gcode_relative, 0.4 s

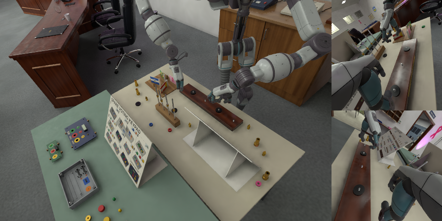R 237 -509 107, 1 -1 -100, 100 0 1, 31, tips 24 22 135, 24 93 137, 8 55 92. L 452 -289 106, 0 -1 -100, 27 96 -1, 31, tips 24 -23 135, 24 -94 137, 9 -54 93. Base. Camera 1288 -596 1017, -68 -3 -73, 11 98 -14

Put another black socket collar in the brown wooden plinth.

T1 G91 G1 X-0.2 Y-0.5 Z0.4
T2 G91 G1 X0.0 Y0.0 Z0.0 A0.0 B0.0 C0.0 S30.8
M100 (base) 0.0 0.2 -0.2
